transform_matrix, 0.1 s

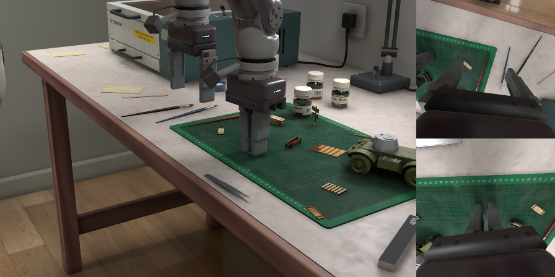R 553 -62 15, -1 -1 -100, -11 99 -1, 15. L 533 106 80, 0 0 -100, 0 100 0, 94. Camera 3 -748 374, 52 77 -37, 83 -55 0
right matrix: -0.994 -0.113 -0.006 0.553 -0.112 0.994 -0.014 -0.062 0.007 -0.013 -1.000 0.015; gripper: 0.015
left matrix: -1.000 0.000 -0.002 0.533 0.000 1.000 0.001 0.106 0.002 0.001 -1.000 0.080; gripper: 0.094

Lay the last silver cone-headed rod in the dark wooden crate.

right matrix: -0.995 -0.104 -0.001 0.552 -0.104 0.995 -0.008 -0.062 0.002 -0.008 -1.000 0.014; gripper: 0.012
left matrix: -1.000 0.000 -0.001 0.533 0.000 1.000 0.001 0.106 0.001 0.001 -1.000 0.080
